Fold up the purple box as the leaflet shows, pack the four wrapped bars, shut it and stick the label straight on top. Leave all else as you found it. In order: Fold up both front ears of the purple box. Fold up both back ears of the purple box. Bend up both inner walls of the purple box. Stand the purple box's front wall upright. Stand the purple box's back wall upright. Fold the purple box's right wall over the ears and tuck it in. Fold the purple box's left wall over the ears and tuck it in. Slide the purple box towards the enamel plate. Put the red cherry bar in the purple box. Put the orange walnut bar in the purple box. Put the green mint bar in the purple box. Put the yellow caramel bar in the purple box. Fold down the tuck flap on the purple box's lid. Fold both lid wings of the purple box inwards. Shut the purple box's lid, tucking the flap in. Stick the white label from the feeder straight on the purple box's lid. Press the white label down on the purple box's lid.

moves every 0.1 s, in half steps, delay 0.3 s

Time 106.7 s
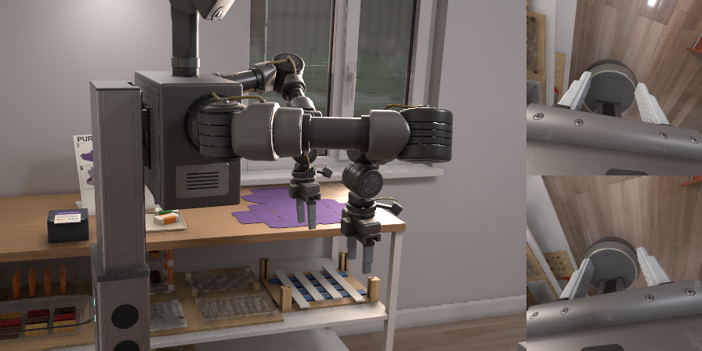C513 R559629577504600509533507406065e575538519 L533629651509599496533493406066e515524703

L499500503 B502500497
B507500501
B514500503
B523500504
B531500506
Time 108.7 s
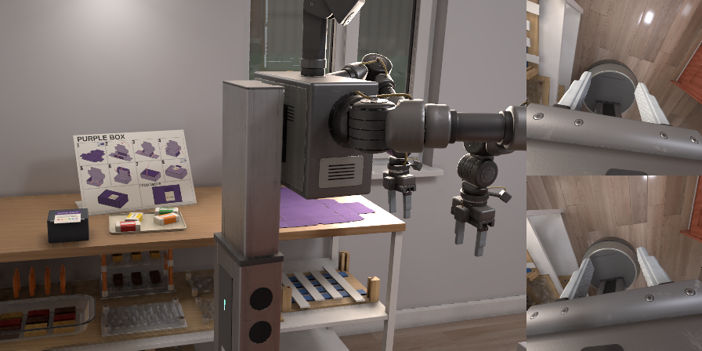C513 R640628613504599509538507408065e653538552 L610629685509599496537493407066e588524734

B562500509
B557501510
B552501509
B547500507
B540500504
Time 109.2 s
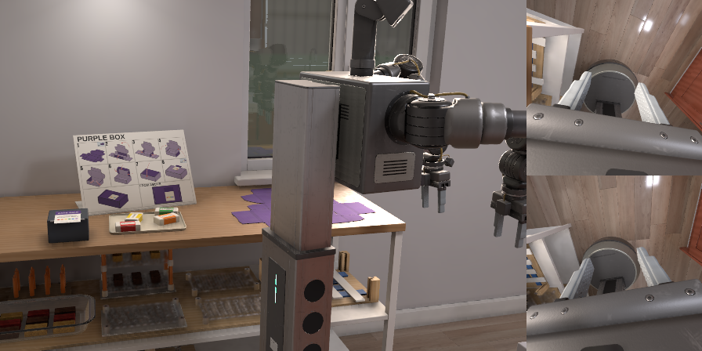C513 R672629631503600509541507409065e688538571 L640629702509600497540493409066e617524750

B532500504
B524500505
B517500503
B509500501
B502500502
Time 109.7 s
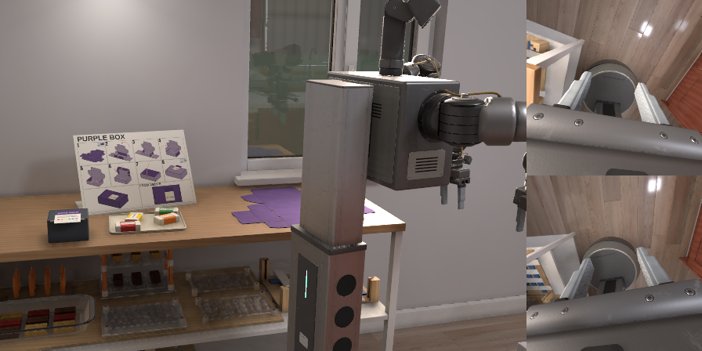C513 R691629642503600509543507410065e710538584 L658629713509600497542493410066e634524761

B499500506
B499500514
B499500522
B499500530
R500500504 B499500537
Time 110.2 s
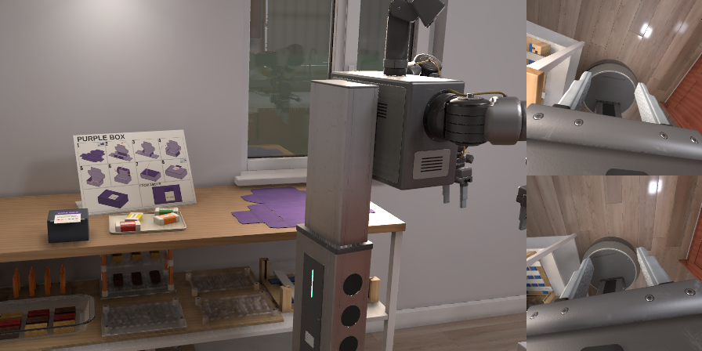C513 R693628645503599510544507411065e715538587 L659629715510599497544493410066e637524764

L496500502 B499500544
B499500550
B498500556
B498500562
B498500567
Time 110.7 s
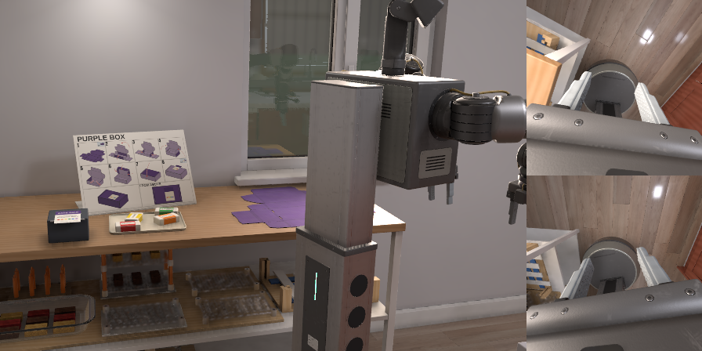C513 R692628660502599510555507417065e720538603 L649629725510599498555493417066e622524770

R498500501 B498500573
B497500576
L498498501 B497500580
L497498499500498500500 B497500583
B497500585
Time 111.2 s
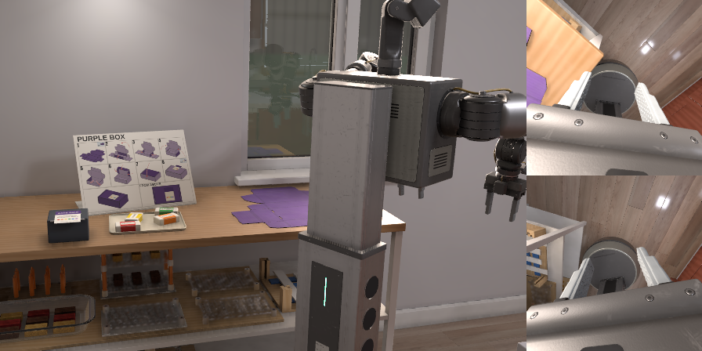C513 R683628687500600510573507432065e724538637 L626629740510599501573493432066e591524777

B497500587
L500500500 B497500588
B497500589
R498498501 B497500588
B498500588
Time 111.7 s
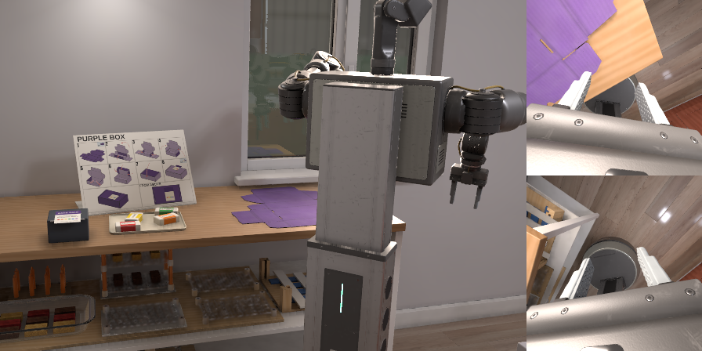C513 R664628716497600509590507457065e718538680 L593629749509599504590493458066e549524775

B498500586
B497500585
B497500582
R501500497 B497500577
B497500573
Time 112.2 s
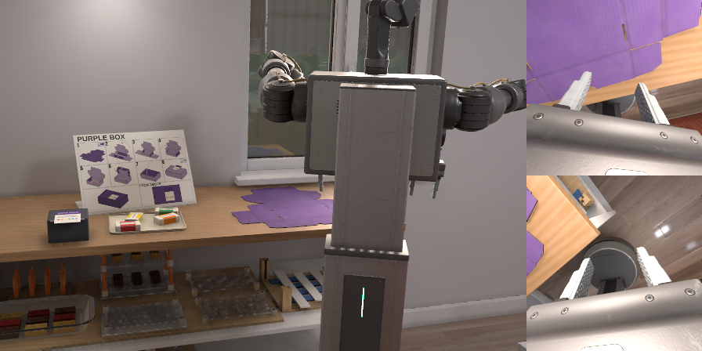C513 R635628740494600508599507487065e698538722 L558629749508599506599493488066e508524760

B497500569
B498500565
B499500559
B499500553
R502500499 B498500546
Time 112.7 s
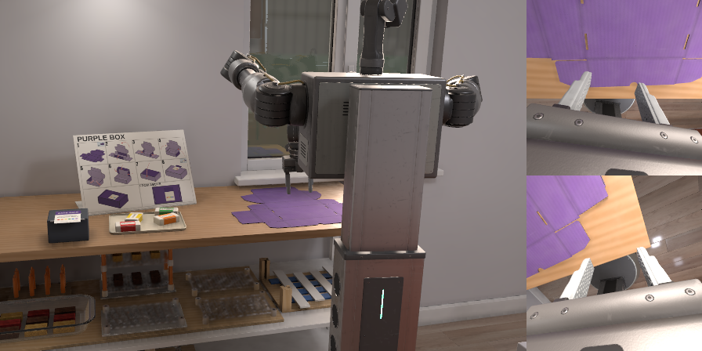C513 R606628751492600506599507514065e671538752 L529629740506599508599493515066e478524736

B498500540
B499500532
L503500501 B499500526
L501500502500502500500 B499500518
R503500501 L504500503 B500500511
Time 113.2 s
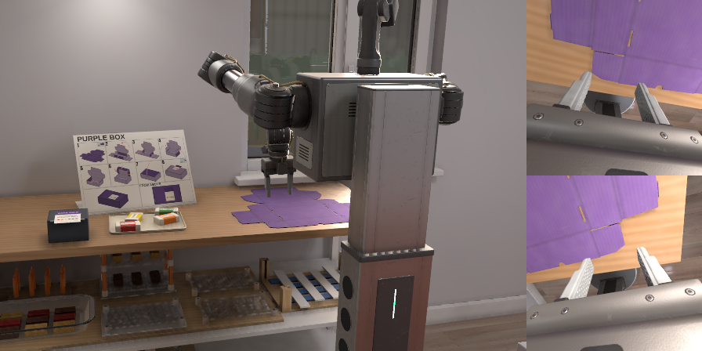C513 R587628754491600505595507531065e648538767 L513629730504599509595493531066e462524716

hold
hold
L500500500
hold
hold
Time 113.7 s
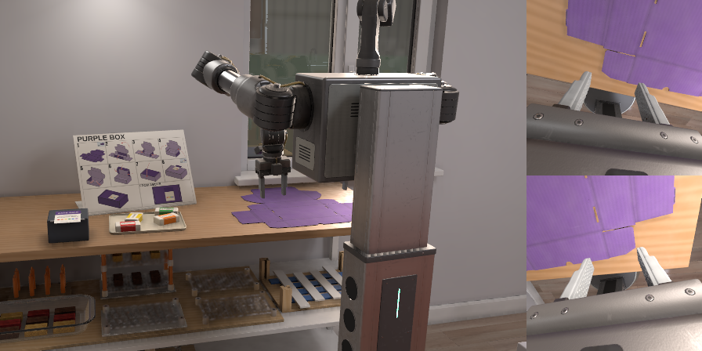C513 R581628755491600504593507535065e641538771 L509629727504599509593493535066e458524709

R504548498 L507550501
R510596497 L513596502
R514620497499502498500 L517618502498502501500
R513606500 L514604504
R507578496 L509578500
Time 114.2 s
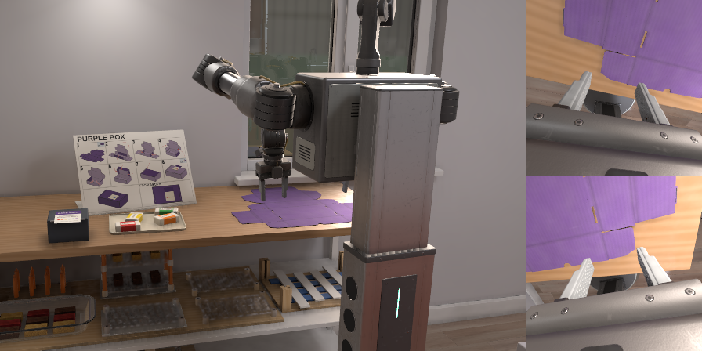C513 R582634754491600504593507535065e641540771 L510634727504599509593493535066e458526710

R502550495 L505552497
R493524495e488514500 L507526501e506532499
R486510496 L514510504e504526500
R486506496 L514508504
R486502496 L515504506
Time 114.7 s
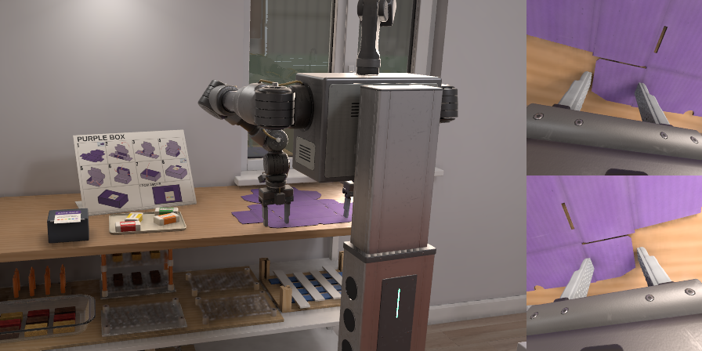C513 R584654754492600504594506535066e641558769 L512654728503600509594494534066e462546713

R489492497 L514494504
R492478498 L511480503503500494500
R487462498499500507500 L514464504
R481452494499500510500 L517452507504500491500
R474448489496500514500 L527448508504500486500
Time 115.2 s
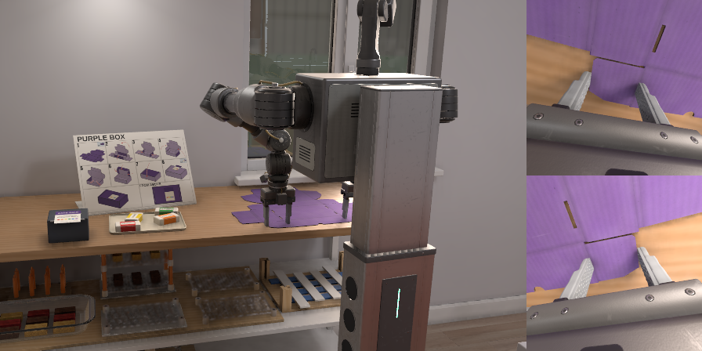C513 R583654754493600505594505535067e638558770 L513654728502600508594496534067e463548714

R466448487493500517500 L535448510507500483500
R456452485491500521500 L544452515508500477500
R448460483491500525488 L553458519508500473488
R442476481490502528500 L559476520509500470500
R441496480489502531475 L562496521509500470475
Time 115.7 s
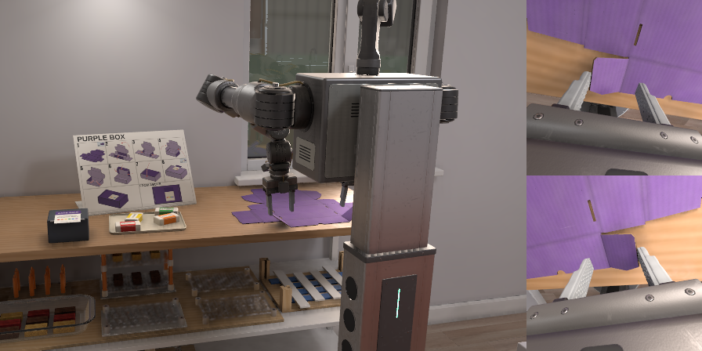C513 R579642752486599503593512535067e641552770 L517643729508599511593488534067e460542713

R444520480488500532500 L559520520510500467500
R452536483488500532489 L556538520509500466478e472572479
R464550488489500526500 L542554514507500471500e473582476
R460544490493500524500 L540546515509498475500e482570480
R469540489495500516500 L530540509507498483500e494562485
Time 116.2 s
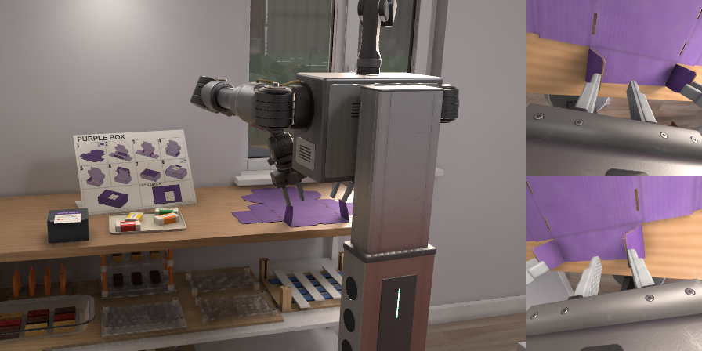C513 R566637747465594496588534533032e645553770 L530637734529594519589466532031e456542710

R477540487497500511500 L522542504506500490500e502548492
R487530493 L514530504e504532495
R500512500500500500535 L501510502500500500536
R530470513504500491500 L471470493498500508500
R557440530507500483500e517426514 L436442487493500517500
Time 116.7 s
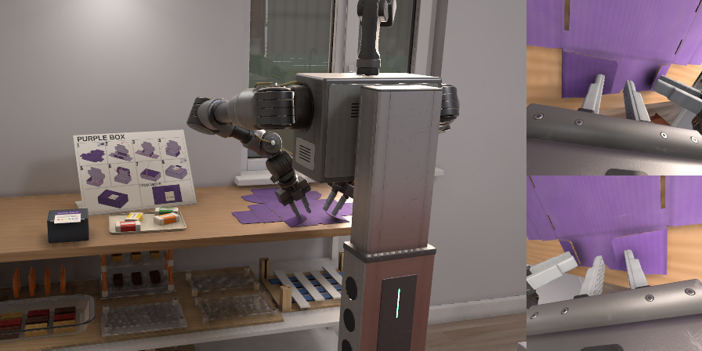C513 R559648745452587490582548530030e649567766 L537649737543587523582452530030e453559706

R558452569508500477500e509422516 L410452519492500523500
R539488606509500475500e484444516 L403486560491500525500
R517514636508502473500e450466518 L403514598491500525500
R501522648508500473500e426476520 L410522615491500525500
R493524647508500473500e414480517 L415524619491500525500
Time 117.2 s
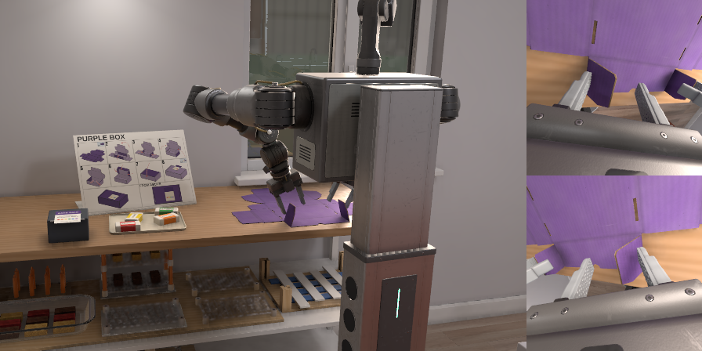C513 R568642754462592495587538532065e651558767 L525642738533592520587463531066e451549706

R491522643509500475500e398486514 L418522617491500525500
R493520643509500475500 L418522617492500527500
R491518635510500476500 L425522609493500524500e612516544
R496514589 L451514572497500515500
R498506538
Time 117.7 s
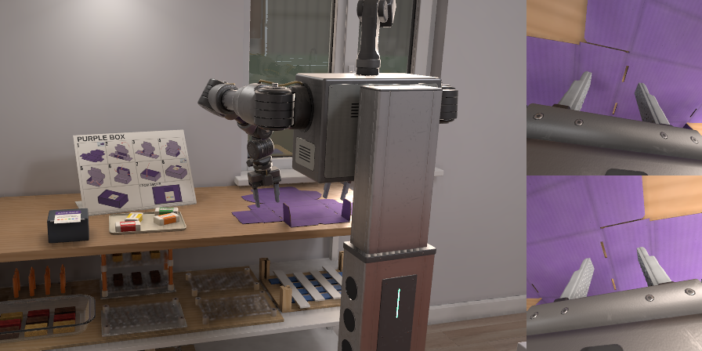C513 R567647789483599501593516534065e634552771 L503647766513599511593484534066e462545713

L496498502
R500496496502500499500
R499500498
R498502501
hold
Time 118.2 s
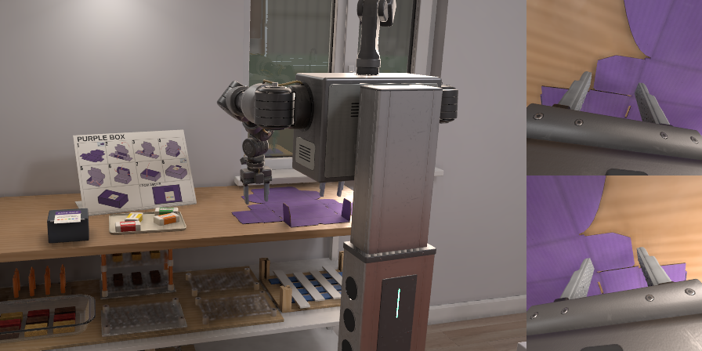C513 R566649804491600504594507534065e618552771 L494649778504600509594493534066e477547720

hold
R499498498
hold
hold
hold
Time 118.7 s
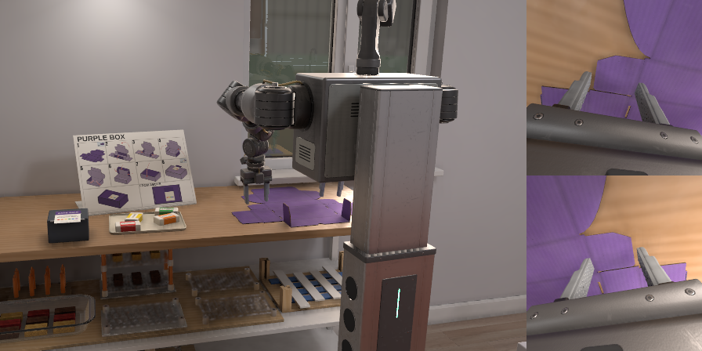C513 R566649804492600504594506534065e618552771 L494649778504600509594493534066e477547720

R500516500 L501516502
R500528500 L501528502e509532500
R502532499 L502532499e507540501
R499524503 L501526502
R492516498 L506516503
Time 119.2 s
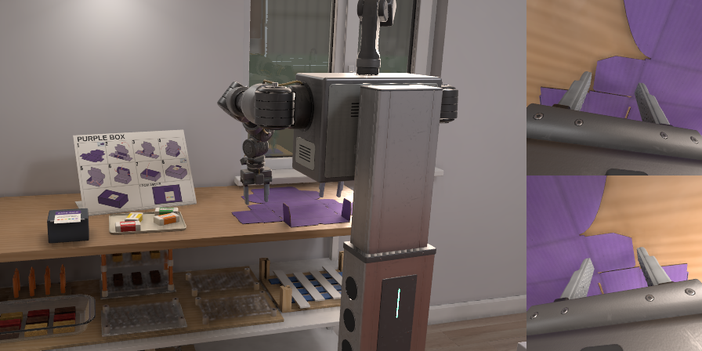C513 R566651804492600504594506534065e617553771 L494651778504600509594493534066e477548720

R486508496 L512510505
R485506494 L515508506
R486504496 L515506506
R489492497 L514494504
R492478498498500505500 L514482504
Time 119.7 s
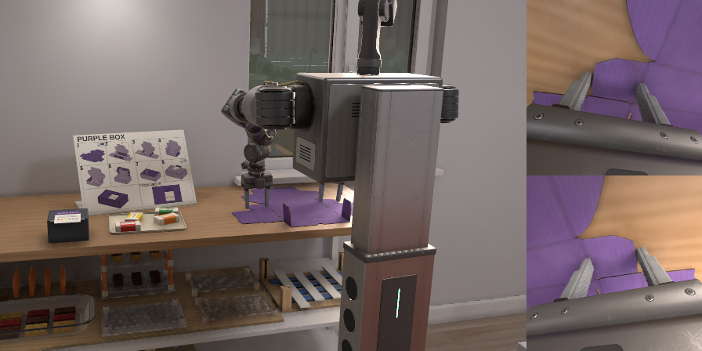C513 R566654804493600505594505534066e615556770 L495654778502600509594495534067e480554720

R489464497 L515464506503500494500
R483454493498500508500 L519454506504500491500
R472448490495500512500 L527448508504500486500
R464448488495500516500 L535450510505502484500
R455454484494498522500 L547452515506502478500
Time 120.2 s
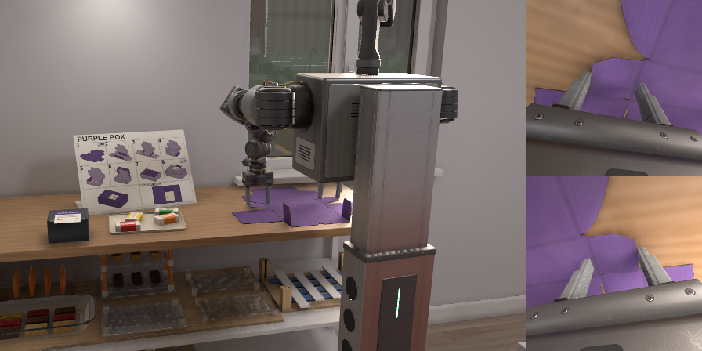C513 R565650804492600505594506534067e616554770 L496650779503600509594494534067e479551720

R448462483491498525488 L553462519509500475488
R444480480490500528500 L559480520510500472500
R442498481488500529476 L559500520509500470475
R445522482488500529500 L558522519510502467500
R453536485487500530488 L552538517508500468487
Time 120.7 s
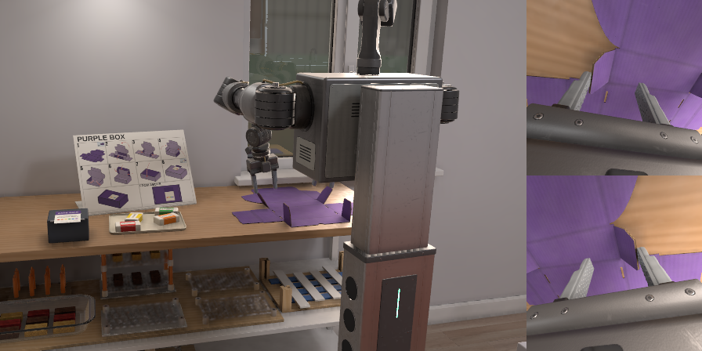C513 R557637801479598500592520534059e620548771 L504638781516598514592480534065e474544719

R462552489489500526500 L542554514508500473500
R460548490492500523500 L539548517507500476500
R468540488495500516500 L531542511508500485500
R477540487499500510500 L525540505504500491500
R487530493 L515530503
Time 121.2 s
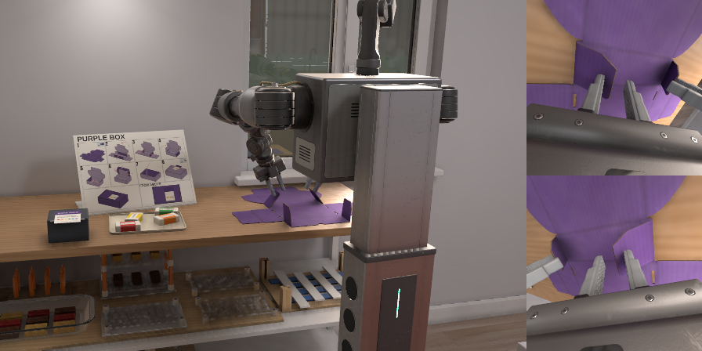C513 R545643797457590492585543531030e623556771 L516643786538590521585457531030e470552717

R498512501500500500540 L501512502500500500540
R524472510502500492540 L476472493498500508540
R551442511507500483540 L451444477494500519540
R573452483510500476540 L451452443493500524533e451426490
R582486446509500475500e557464505 L466486407491500525500e448450483
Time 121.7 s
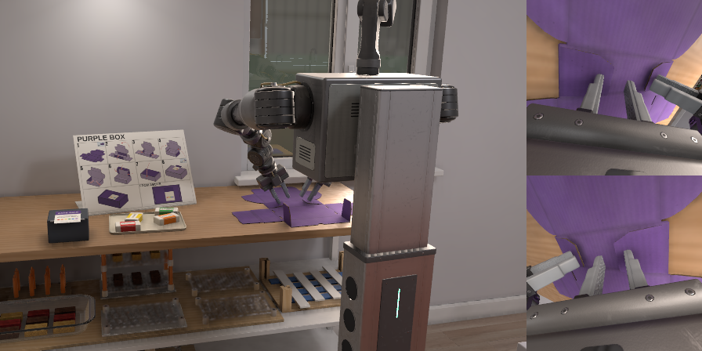C513 R541649795453588490582548530032e621563769 L520649787543587523583452530040e473560716

R593516432508500473500 L468516387491500525500e447474479
R601524443507500476500 L457524391491500525500
R614526470507500476500 L428526405491500525500
R622524498507500476500 L403522423490500524500
R628520514508500473500 L390520432488500525500
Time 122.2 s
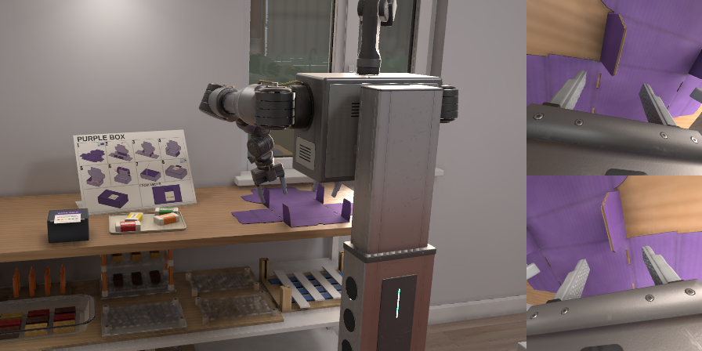C513 R560644787471596498590528533080e633554771 L510644768524596517590472532080e462548713

R620518515507500476500 L396518438490500524500
R579512512505500484500 L431512460495500516500
R534506504 L471506484
L496502497498500501500
L500500500e508490507
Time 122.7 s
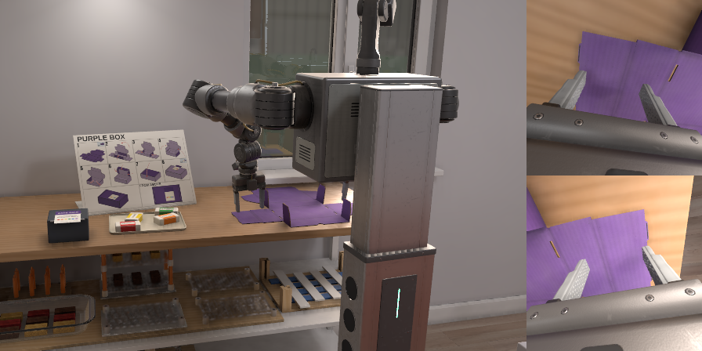C513 R590649788491599505594507534080e647552769 L486649750504599509594493534080e451545706

Le504494503
hold
R499500498
hold
R497498499
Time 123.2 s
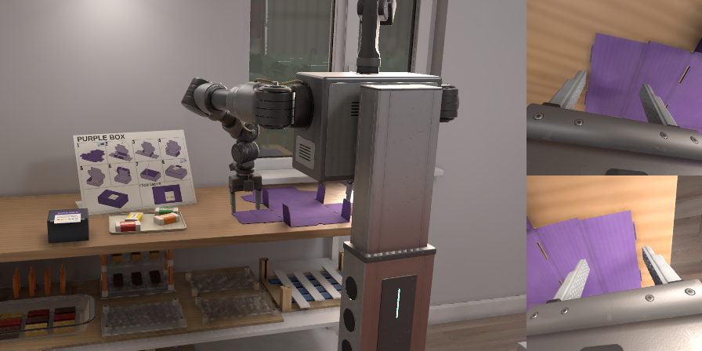C513 R592649788492600505594505534080e649552769 L485649749503600509594494534080e450544706

hold
R500498500
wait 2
R499514498 L500514500
R499528498 L499528498
R499532498 L499532498
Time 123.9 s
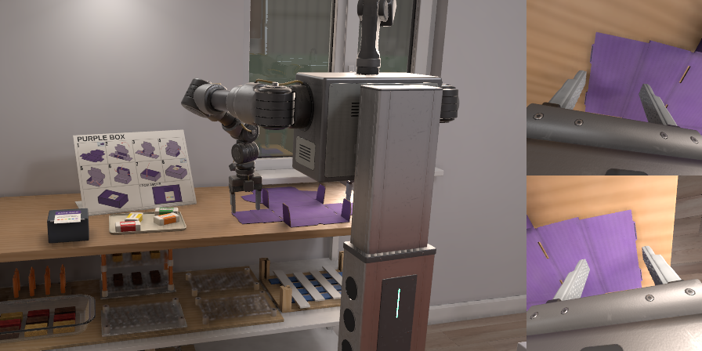C513 R592649788492600505594505534080e648552769 L485649749503600509594494534080e449545706

R497526499 L498526501
R491514496 L506516503
R487506493 L514510504
R485504494 L515508503
R489502497e490496503 L516504505
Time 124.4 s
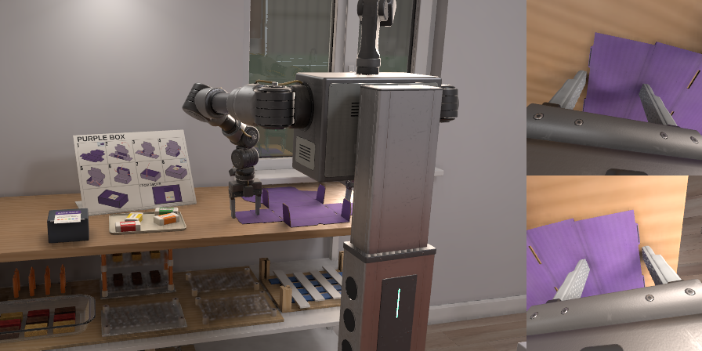C513 R591654788493600505594505534080e647555769 L485654749502600508594495534080e450548706

R493490499 L514494504
R492478498 L514480504
R486462496498500505500 L516464505503500494500
R480454493498500508500 L522452506502500492500
R472448490497500511500 L530450509505502488500
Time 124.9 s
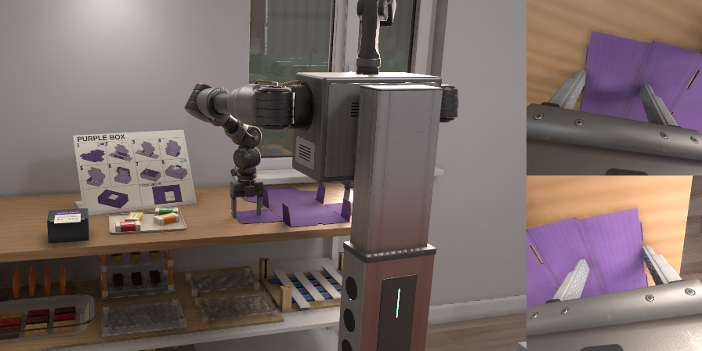C513 R590654787494600505594504534081e645554769 L486654749501600508594496534081e452548707

R464450488495498516500 L537450514505502484500
R453454485493500520500e511490499 L548456517507500480500e486478492
R445464482492500523500e512490498 L556462520508500477500
R439482481492500523500 L564480522508500477500
R439500481492500523500 L564500522508500477500
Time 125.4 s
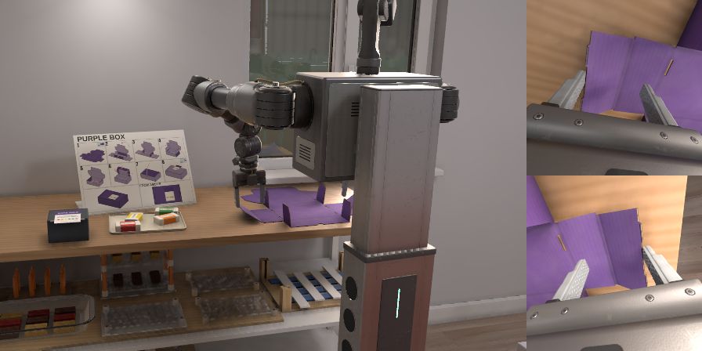C513 R586642785488599504594510534081e648549769 L489643751506599510594491534082e450542706

R445512482493500520500 L559512520506500478500
R457510487494500515500 L536504517
R491502496499498503500 L498492501500500500500
R530490509504498491500 L461482487496500514500
R567478523507500480500 L430476476493500520500
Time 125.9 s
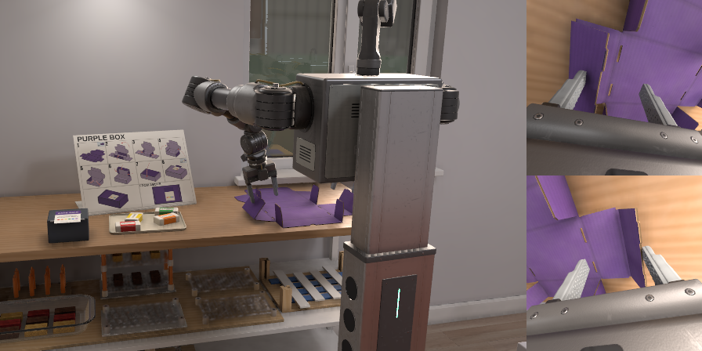C513 R575638782476597499592523533080e647548770 L502639755521597515591475533080e450542706

R576470522508502477500 L429470470494500522500e487452489
R531450499509502484500 L467454465500500521500
R468438467509500491500 L519442460509500516500
R412458443509500495500 L563466448512500514500
R386492437511500494504 L580502438514498513460
